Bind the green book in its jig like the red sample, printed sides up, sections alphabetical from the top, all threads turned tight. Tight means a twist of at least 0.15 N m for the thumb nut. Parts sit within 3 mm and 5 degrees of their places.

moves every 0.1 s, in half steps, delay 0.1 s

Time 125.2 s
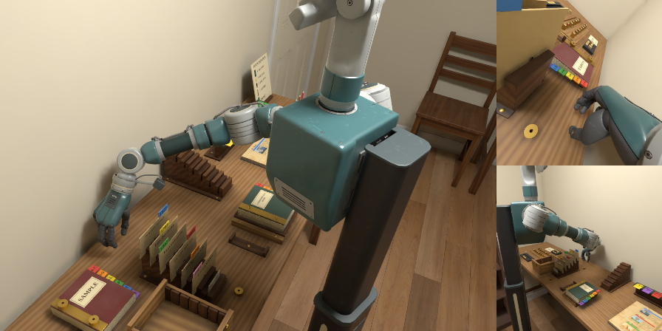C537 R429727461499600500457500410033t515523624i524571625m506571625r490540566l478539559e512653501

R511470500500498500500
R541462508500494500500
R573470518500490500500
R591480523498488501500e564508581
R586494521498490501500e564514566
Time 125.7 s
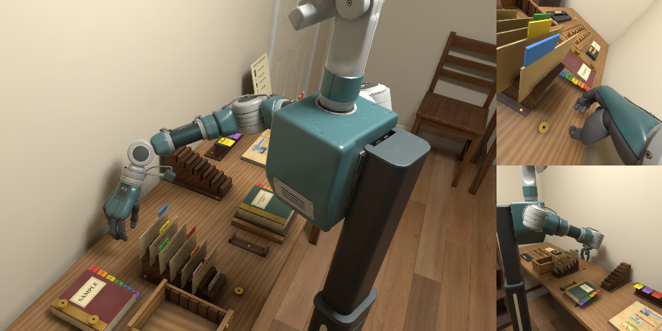C537 R438720463499600501462500408033t515523624i524571625m506571625r490540566l478539559e517651511

R560516513499494498500
R532534503501496497500
R510536498
R501528497
R501514497
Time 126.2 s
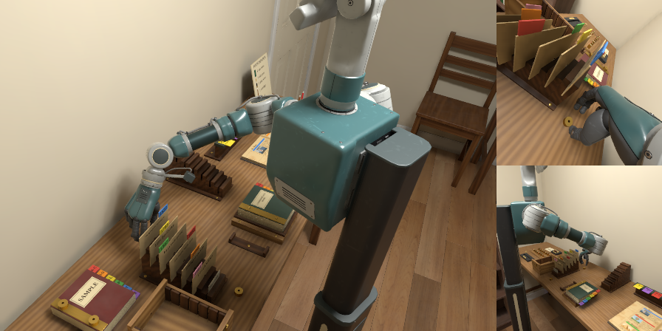C537 R449725466499600500466500406033t515523624i524571625m506571625r490540566l478539559e527655519

hold
hold
hold
hold
R502510499
R503522501
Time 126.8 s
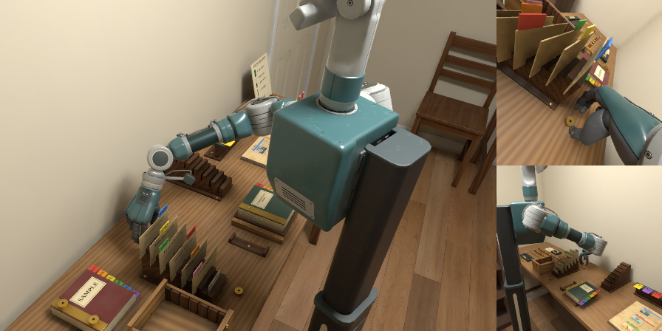C537 R449727465499600500466500406033t515523624i524571625m506571625r490540566l478539559e527656519

R504530500
R502528499t500503500i500497500m500497500
R501522497t500505500i500495500m500495500
R501516497
Rt500504500i500495500m500495500
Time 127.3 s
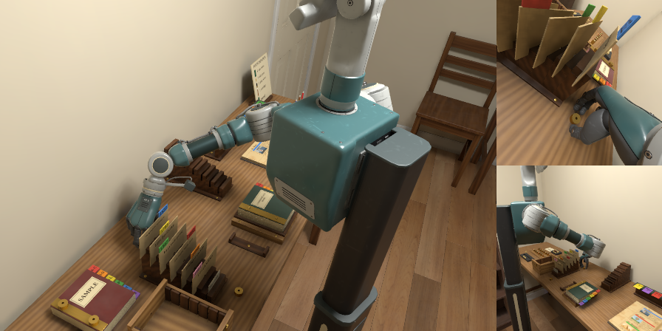C537 R449733466499600500465500406026t515526624i524567625m506567625r490540566l478539559e527659516

Rt500504500i500495500m500495500
Rt500504500i500495500m500495500
Rt500504500i500495500m500495500
Rt500499500i500495500m501500500
hold
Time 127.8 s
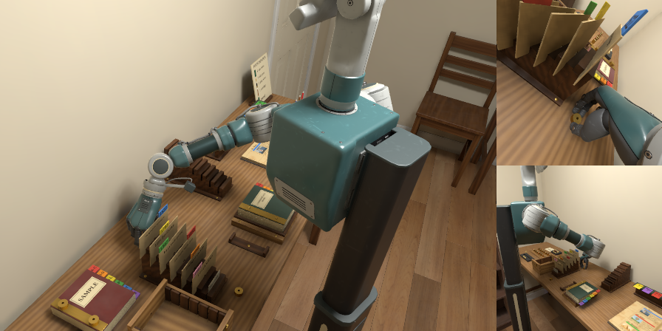C537 R449734466499600500465500406016t515530625i524560626m506561626r490540566l478539559e527660516

Rt500507498i499498499m500497498
Rt501514497i499497499m499494498r500500497l501501498
Rt501510498i499499499m499495499
Rt501509498i499497499r500500497l501501497
Rt501509497i499496498m500494497r500500497
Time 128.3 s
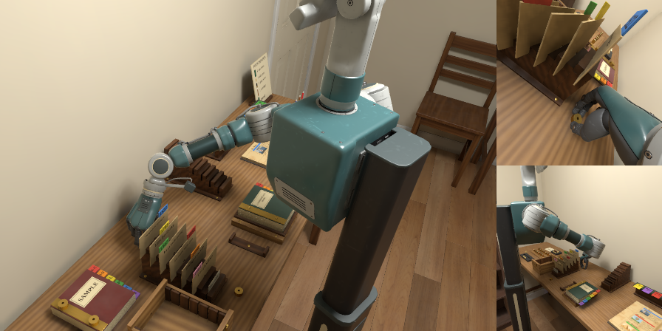C537 R449734466499600500465500406014t515531624i524559625m506561626r490540563l479540558e527660516

R501494497m500494497r500500497l500500498
R501484497t500510497r500500497l500500498
R500462500500498500500r500500497l500500498
R501438502501496502500t500511497l500501498e495466524
R501434508504484505500m500494498r500501498l500501498
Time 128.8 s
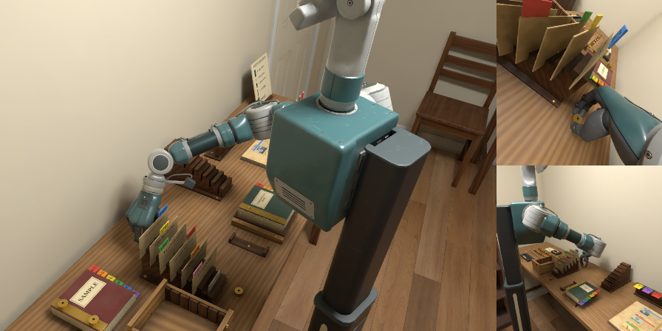C537 R449729466499600500466500406013t515531624i524559625m506561625r490540559l479540554e527658517

R501450517509464509500l500501498
R501470526512444512500t500512497i499496499r500501499l500501498
R500482530515436513500m500493497r499501499
R501486532515434513500i499495499
R501488532517434514500r500501499e477474493
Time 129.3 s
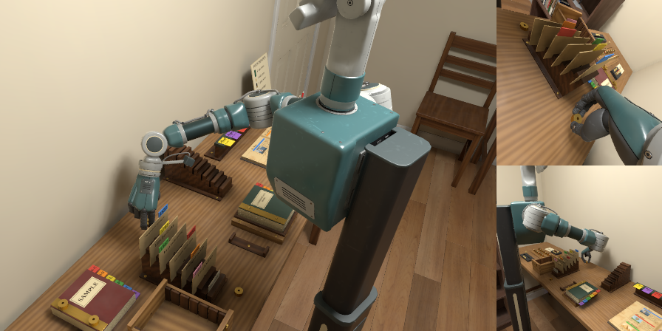C537 R449719472488599507504507400013t515532624i523559625m506561626r490541557l478542551e524651520

R502486534517432514500m499492497r500502499e478470494
R502486534517432514500t501513496i499495498e483472497
R509486535515434513500e490476502
R519488533514434511500e495474509
R538488531514434507500e504474518
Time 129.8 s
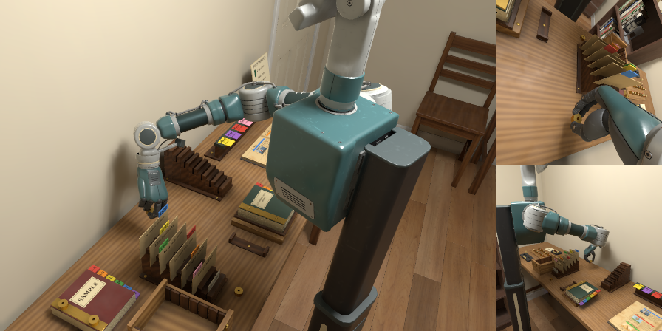C537 R449716481471595508556524421013t515532624i523558625m506561626r490543556l478542551e520645520

R556490528512434501500
R577488525510434493500
R597490523510434487500
R614490520511434484500
R624492518510436483500
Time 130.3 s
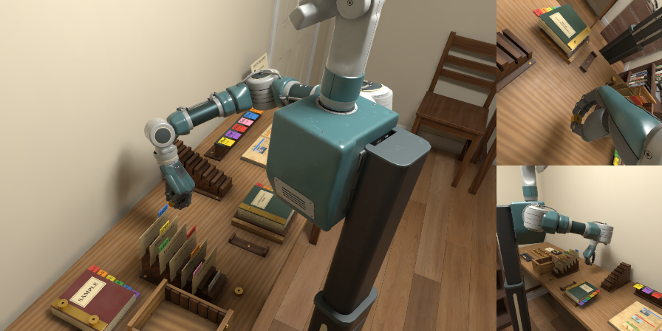C537 R467713488471596499590528467013t515532624i523558625m506561626r490543556l478542551e525639527

R627490516509436481500e533470536
R627490516510436478500
R627490516510436478500
R628492513511436480500
R623494511511440480500
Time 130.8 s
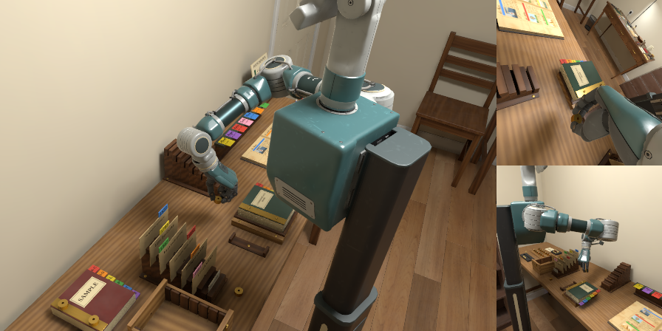C537 R497711492486599496597515518013t515532624i523558625m506561626r490543556l478542551e534633536

R611500510510446483500
R580508508507460486500
R543518503503478492500t500513496m500492496
R512520497
R500512496
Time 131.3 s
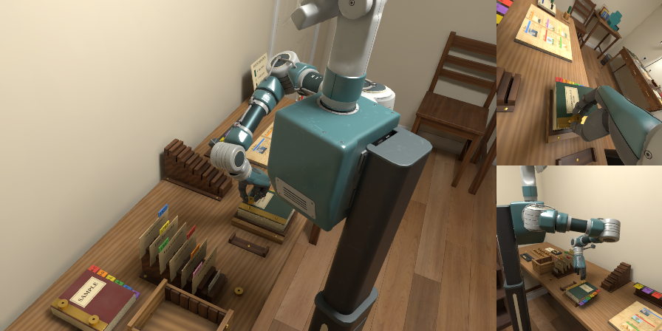C537 R521712495499600499583502556013t515532624i523558625m506561625r490543556l478542551e539631539

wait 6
R498500496
hold
R498500496
hold
hold
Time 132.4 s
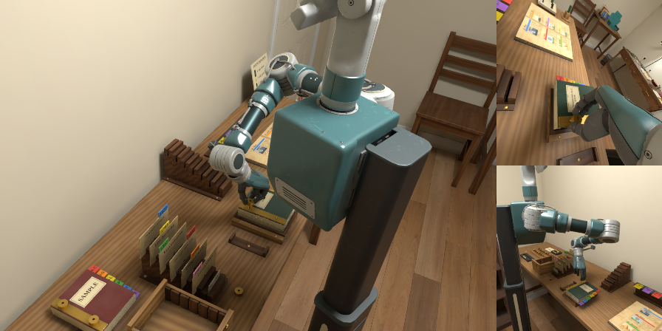C537 R520714495499600499583501556013t515532624i523558625m506561625r490543556l478542551e539632539

R499502498
R499506498502500499500
R497510499
R497512499
R499514498
R501514497
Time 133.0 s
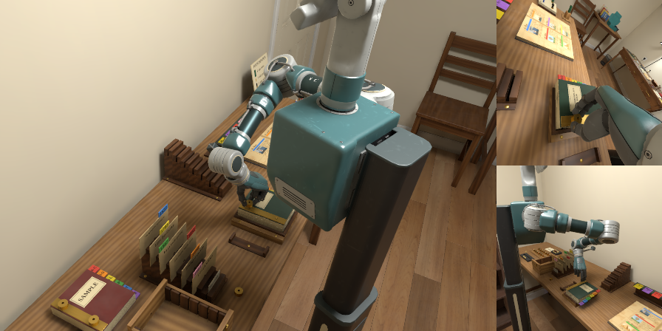C537 R520716495500600499583501556013t515532624i523558625m506561625r490543556l478542551e538633538

R501510497
R499506498t499513496
R498502496m500491496
hold
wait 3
R501502497500516500500
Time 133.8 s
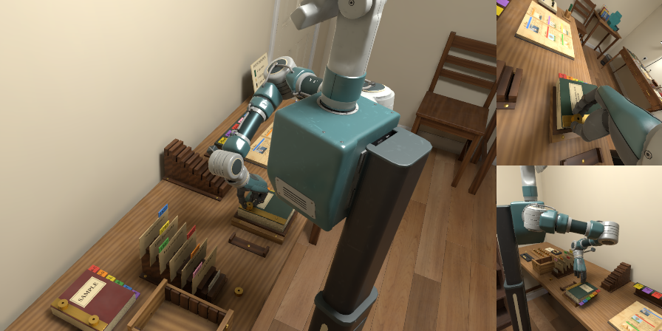C537 R520718495500600500583501556013t514532624i523558625m506561625r490543556l478542551e538634538

R501502497500534500500
R501502497500558500500e527510512
R502502495500580500500
R502502495501602502500
R504502494501616502500e575518526
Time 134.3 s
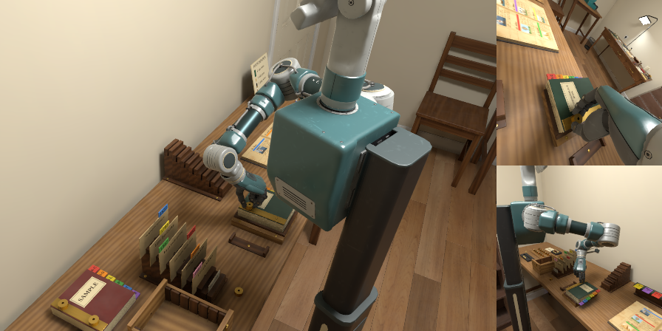C537 R520718495500600500597500523013t514532624i523558625m507562625r490543556l478542551e543636540

R503502492498624501500
R502502490498626501500e599512526
R503502492500626500500e606508523
R501502493500626500500
R500502491498626501500t502513496i500497499
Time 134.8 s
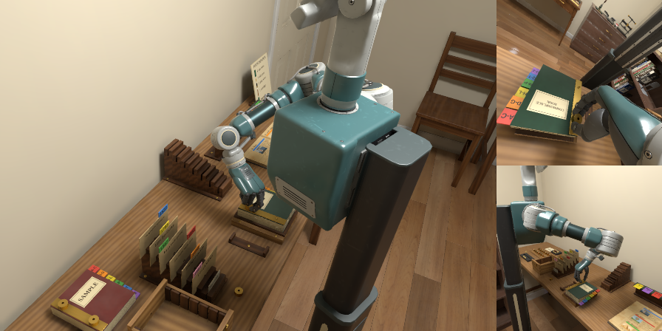C537 R521718495499600500569501428013t514532624i523558625m507561625r490543556l478542551e565639546

R500502491499626503500e624496504
R499502494501626502500e615488497
R499502494500624500500
R498502495498614501500
R498502495499602503500e590512476
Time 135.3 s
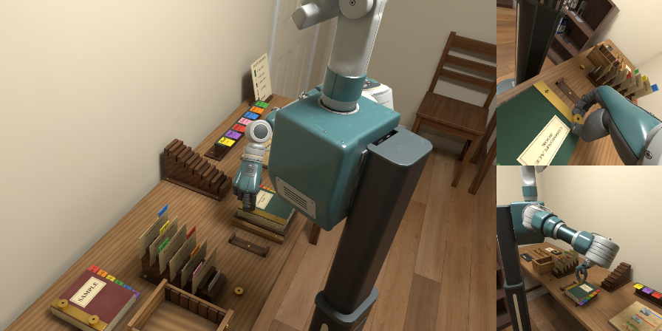C537 R521718494500600501470501405013t514531624i524557625m506561624r490543556l478542551e593638547

R497502493499594503500e588540461
R498502495500588500500e580552454
R499502494500586500500
R498504495500586500500
R498502496501592502500
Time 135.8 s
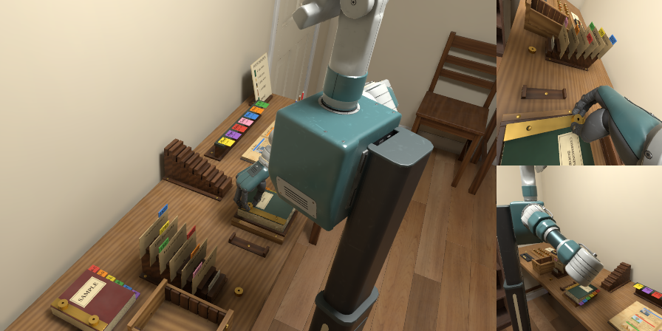C537 R520718494500600500414500449013t514531624i524557624m506560624r490543556l478542551e612646538

R498502496501598502500
R498502496501610502500t502515496i499499500m499492497
R497502497500618500500e481608432
R497500497500612500500
R497502497502596499500t502511497i500497499m500492497
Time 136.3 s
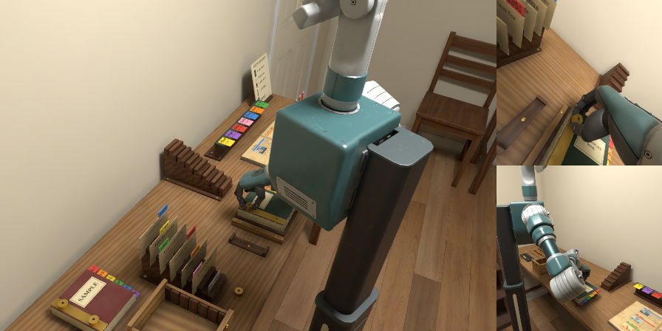C537 R520718494499600500408500540013t514532624i523558625m506561625r490543556l478542551e615665525

R499502498502570499500t501505499i500499500m500497499
R500502496502544499500t500499500i500501500m500501500
R501502497502522499500e486516484
Rt500498500i500502500m500501500
R501500497500490500500t500498500i500503500m500501500
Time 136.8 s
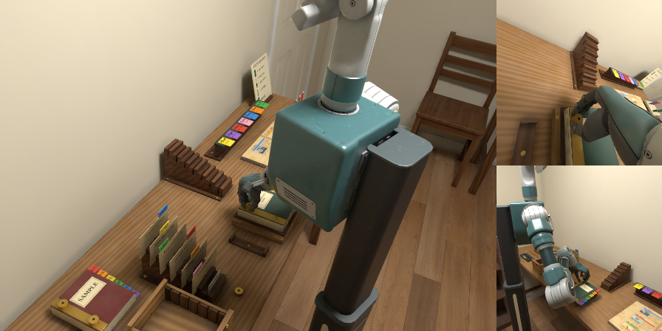C537 R520718494499600500442499581015t513531624i523559625m506563625r490543556l478542551e607681513

R501498497500472500500t500496500i500505500m500504500
R501496497500446500500t501496500i500507500m500505500r500500503l500499501
R502496499500424500500i500506500r500499504l501498505
R502496499500402500500m500501500r500498507l500499504
R503496497500386500500r500499504l501498504e533380579
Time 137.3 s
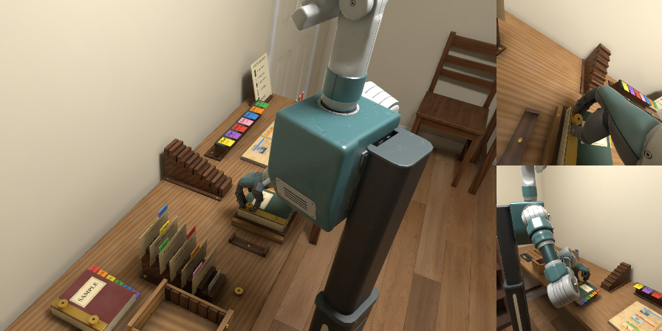C537 R520718494500600500419499558026t514526624i523566625m506568625r490543558l478540553e612672521

R501496497498388501500t501500500r500500503l501498503
R500496500498398501500r500500502l501499503
R499498498498406501500r500500502
R499498498498410501500
R499498498498414501500r500499501l500500501
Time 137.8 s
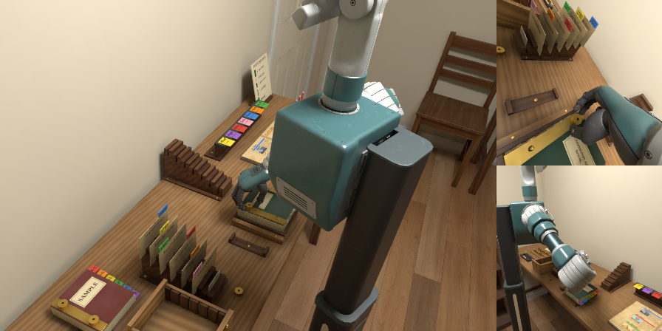C537 R520718494500600501402500480027t515526624i523568625m506568625r490541564l479538558e614649536

R499498498498414501500
R499498498500412500500r500499501
R499498498500408500500l500501501
R500498496499402498500e421500520
R500498496499388498500
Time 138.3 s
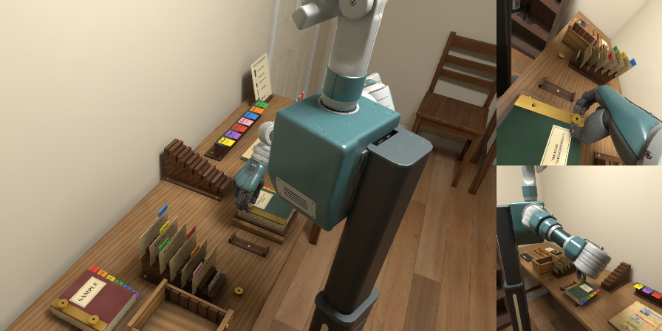C537 R520717494499600501449500414027t515526624i523568625m506568625r490540566l479539559e601643544

R499498498500378500500
R501500497499372498500e383512503
R501500497499372498500
R499498498500372500500e380496492
R499498498502374499500e385486487
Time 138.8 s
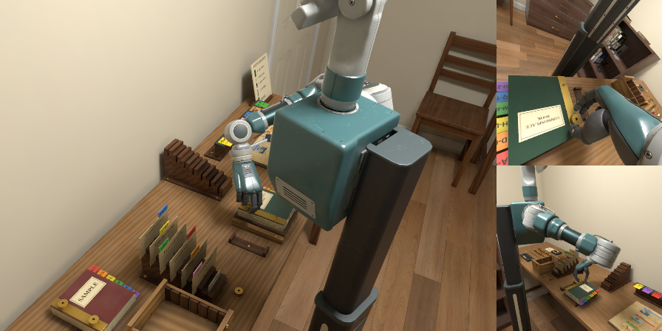C537 R520718494499600500548500412027t515526624i523568625m506568625r490540566l479539560e574645546

R500500500502372499500e387478482
R500500500502372499500
R500500500502372499500
R499500498503374501500e422478473
R498500496503374501500e418456473
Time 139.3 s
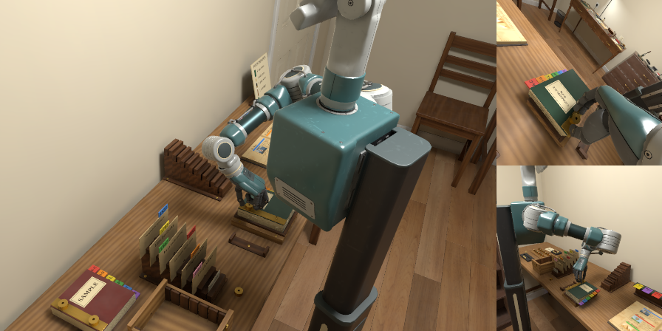C537 R520718494499600499600501503027t515526624i523568625m506568625r490540566l479539560e549641541

R497500497502380499500t500504500i500497500m501495500e422446473
R499500498502396499500i500496500
R499500498502420499500t500504500i500496500m500495500
R501500497500446500500t500504500i500496500m500495500
R501500497500470500500t500499500i500496500m500495500
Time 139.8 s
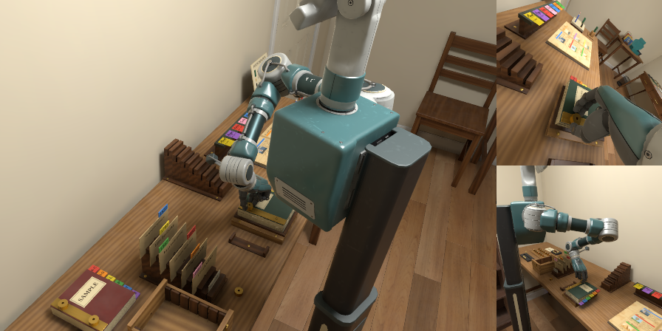C537 R520718494500600500556501583020t515529624i523564625m507563625r490540566l479539560e534631536

R501500497500488500500i500496500m500499500
Ri500496500
Rt500501500i501500500m500498499
Rt500506499i500498499m500496499r500500499l500500499
Rt500507499i499498499m500495499r500500497l501500497
R498500496500512500500
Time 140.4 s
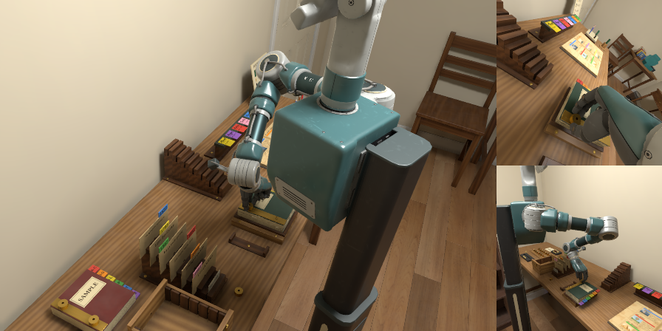C537 R521718494500600499544501590016t515529624i524560625m507560626r490540566l479539560e532630535

R498500496500530500500t501507498i499496499m499494498r500500497l501500497
R501502497500554500500t501509498r500500497
R501502497500576500500t501510498i499495499m499493497r500500497l500500498
R503500497500598500500t501511497i499494498m500492496r500500497l500500498
R502500495500614500500t501512496r500500497l500500498
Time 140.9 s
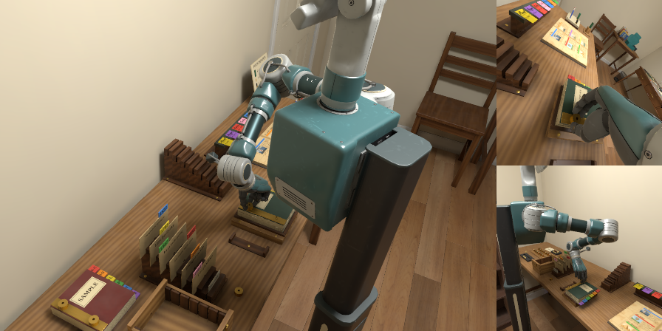C537 R520718494500600499566501576014t515530624i524560625m506560626r490540561l479539556e536633537

R502502495500622500500t501513496l500501498e561524525
R502502495500622500500i499494498r500501498l500501498
R502500495501622502500l500501498
R502500495501622502500e594512529
R501502493500624500500r499501499l500501499
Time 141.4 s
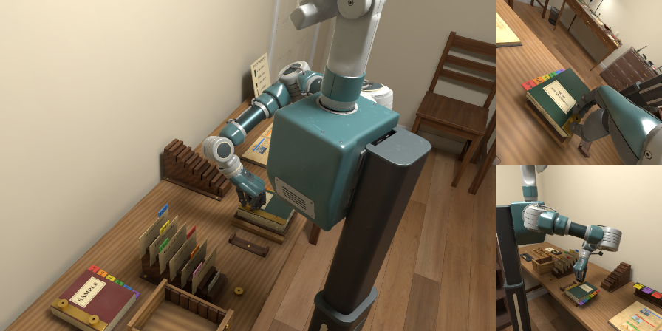C537 R520718494500600500597501475013t516531624i524560625m506559625r491541557l479541552e552639543

R501502493498624501500e607506520
R501500493499624503500
R499500494501622502500r500502499
R499502494500622500500e616494501
R499502494501622502500
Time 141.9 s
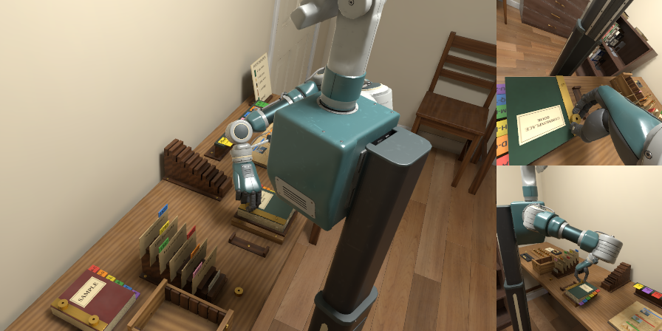C537 R520718494500600500523501403014t515530624i524559625m506558625r490542556l478542551e579640547

R500502496501614502500
R499502494501604502500
R499502494499596503500e583514474
R499500492499588503500e583540461
R499500494501584502500e576550455
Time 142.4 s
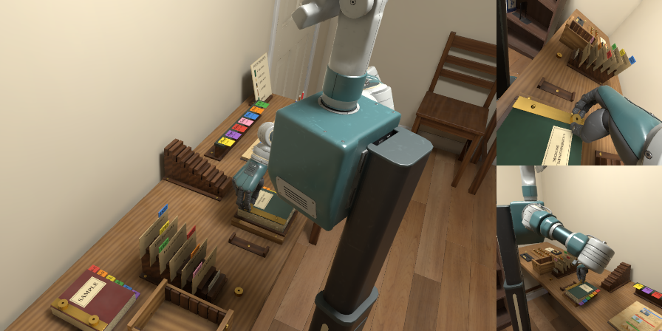C537 R520718494500600500440500420013t515530624i524559625m506558625r490543556l478542551e602639544

R499502494503584501500
R499502494503586501500
R499500494503590501500
R498500495503598501500
R498500495503610501500
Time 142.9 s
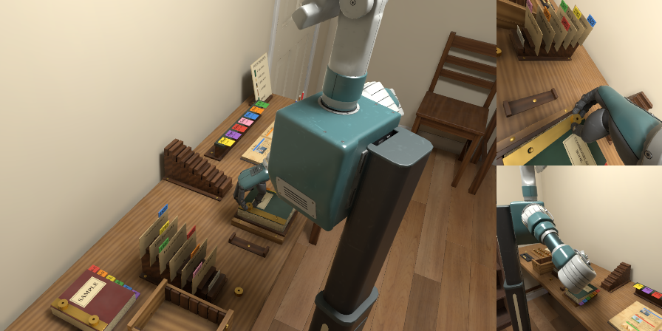C537 R520718494500600500400500490014t514530624i524559625m506559625r490543556l478542551e616652534

R498500496503612501500
R500500496503600501500e467598431
R500500496502576499500t502507498i499498499m500496498
R499500494502550499500t500499500i500499500m500499500
R499500494502528499500i500501500m500501500
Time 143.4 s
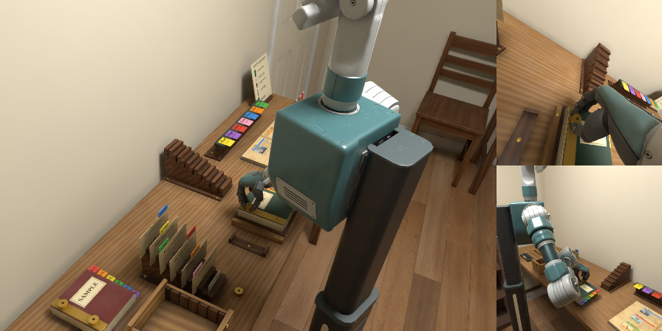C537 R520718495499600499427500568014t514531624i524559625m506560625r490543556l478542551e611674519

Rt500498500i500501500m500501500
R500500496502494499500t500498500i500502500m500501500
R500500496502476499500t500497500i500502500m500502500
R500498496500454500500t501496500i500507500m500507499r500498504l500499501
R500498496500430500500t501498500m500507499r500499503l501498505
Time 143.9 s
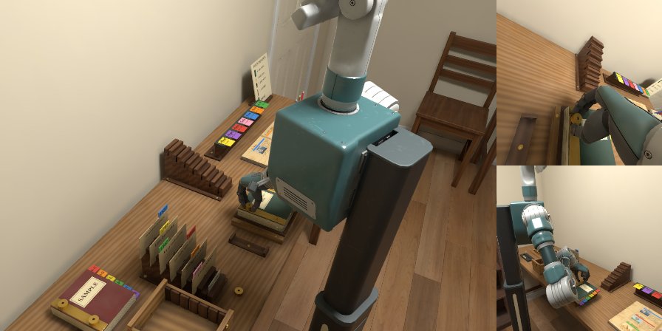C537 R520718494499600500433500574019t513528624i524562625m506563626r490543556l478542551e610677517

R501496497500408500500t501499500r500498507l500499504e535400570
R501496497500388500500t501500500m500501500l500499503
R499496498498386501500r500500503l500500502
R499498498498396501500r500500502
R499496498499406503500m500499500r500500502l501500502
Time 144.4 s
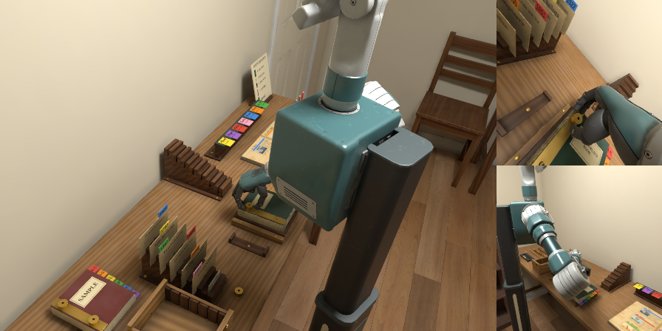C537 R521718494501600500400501502029t515525624i524568625m506569625r490541563l478540556e616655532

R499496498499412503500
R499498498499414503500r500500502l500500502
R498500496500414500500e440464537
R498500496500410500500
R499498498499402498500
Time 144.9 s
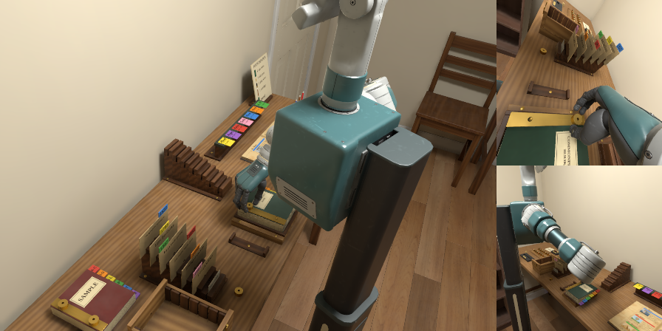C537 R520718494499600501427500432028t515525624i524568625m506568625r490541566l478540559e607643542

R501498497499392498500l501499501
R500498496499382498500
R498498496500376500500
R499498498499372498500e378508501
R501498497499372498500
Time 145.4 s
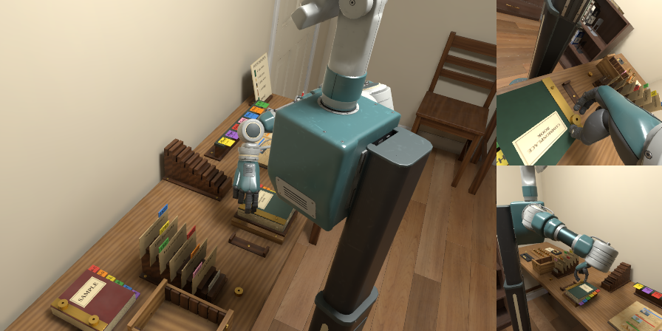C537 R520718494499600500512500401028t515525624i524568625m506568625r490541566l479539560e585644546

R501498497501372497500
R499500498502372499500e383486484
R500500500502372499500
R498498501502372499500e400476476
R499498498502372499500
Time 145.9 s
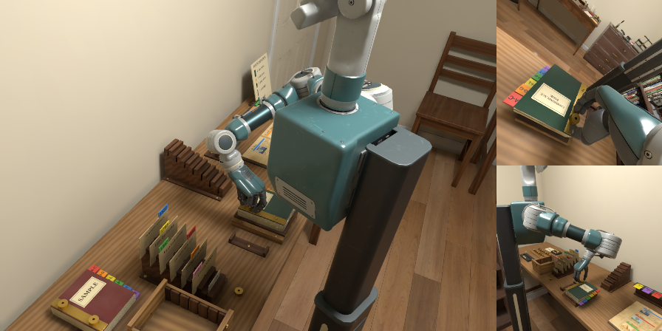C537 R520718494499600499594501465028t515525624i524568625m506568625r490541566l479539560e556642543

R499498498503372501500
R499500498503372501500e428462475
R499500498502378499500t500503500i500497500m500497500e425444474
R497500499502396499500t500504500i500496500m500496500
R499500498502418499500i500496500
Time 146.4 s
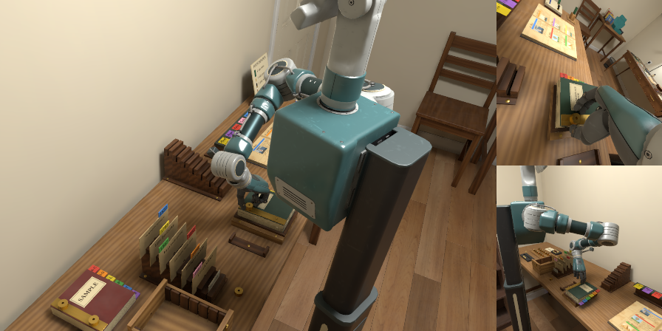C537 R520718494499600499573501568027t515526624i524568625m506568625r490541566l479539560e537634537

R501500497500446500500t500503500i500496500m500496500
R501502497500468500500t500503500i500496500m500496500
R498500496500486500500t500503500i500496500m500496500
R498500496t500498500i500495500m500496500
Ri500495500m500501500
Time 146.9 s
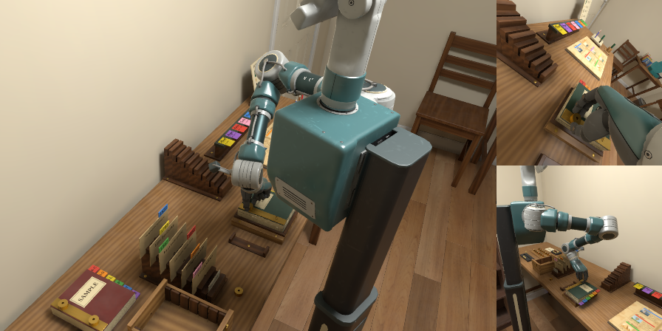C537 R521718494500600499537501593017t515530624i524561625m506562625r490541566l479539560e531629535

Rt500504499i499499499m500498499r500500499l500500499
Rt501510498i499497498m500496498r500500497l500500498
R500500496500512500500t501514497i498495498m500494498l501500497
R501500497502528499500t501509498i499496498m500495498r500500497
R501500497502552499500t501507498r500500497l501501497
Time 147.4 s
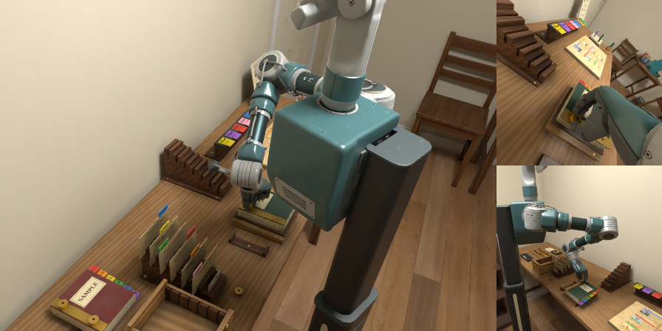C537 R520718494500600499541501591014t515532624i524560625m506562625r490541564l479539557e531630535

R501500497500572500500r500500497
R501500497499596503500i499496499r500500497l500500498
R503500497501614502500r500500497l500500498e547522523
R502500495500624500500t501509498i499495499m499494498l500500498
R502500495500624500500t501511497r500501497l500501498
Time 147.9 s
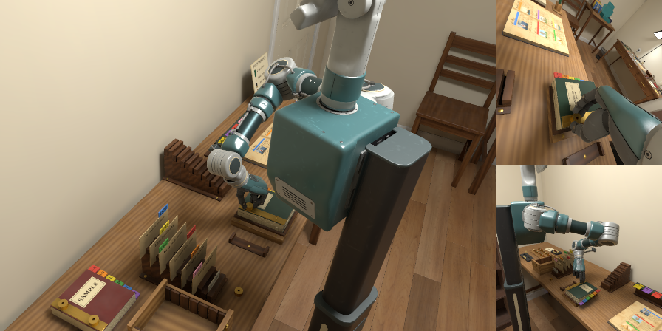C537 R520718494499600500593501537014t515531624i524560625m507561625r490540559l479539554e539635538

R502500495498626501500t500512496i499494498m500493497
R502500495498626501500i499493498l500501499e590512530
R502500495500626500500m500494498r499501499l500501499
R502500495501624502500i499495498
R501500493501626502500r499501499l500501499
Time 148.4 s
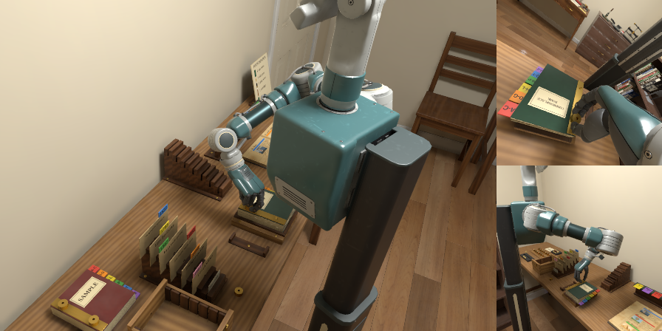C537 R520718494500600500575500434013t515531624i524559625m506560625r490542557l478541552e559639545

R499500494501626502500e621498512
R499500494500626500500
R500502496501624502500
R500500496501616502500e606486493
R500500496501604502500
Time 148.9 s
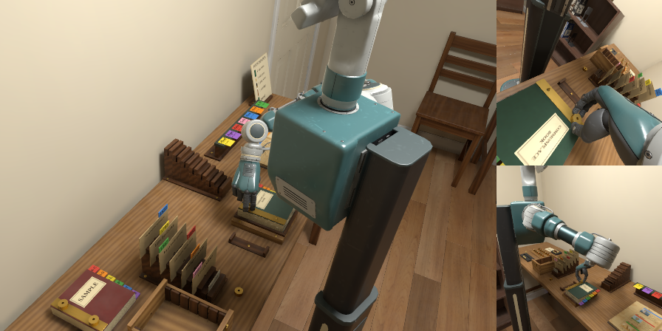C537 R520718494500600501476501403013t514531624i524558624m506560625r489542556l478542551e588640547

R499500494499594503500t503513496i499497499r500501500e582506479
R499500492499590503500e587536464
R499500494501586502500e581550456
R499500494503584501500
R499502494502586499500
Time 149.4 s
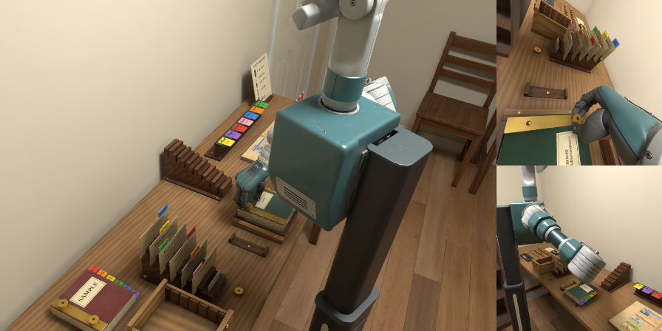C537 R520718494500600499417499444013t513531623i524558624m506561625r490543556l478542551e609644541

R498500495503590501500
R498500495503596501500
R498500495503608501500
R498500495503614501500t504513497m500493497
R498498496503606501500
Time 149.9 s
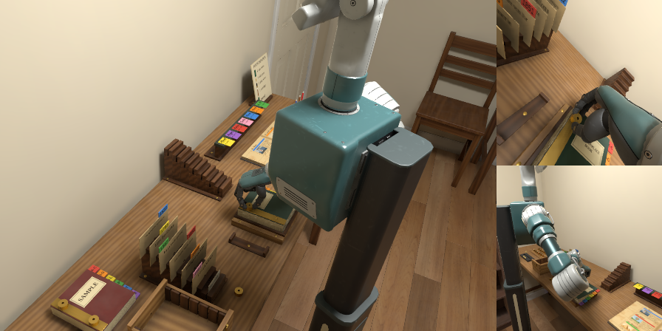C537 R520718494500600500402500520013t513532623i524558624m506561625r490543556l478542551e616659529

R498498496502586499500t503508498i499497499m500495498
R500500496502558499500t500502500i500499500m500499500e470554456
R499500494502534499500t499499500i500501500m500501500
Rt500498500i500501500m500501500
R500500496502500499500t501498500i500502500m500501500
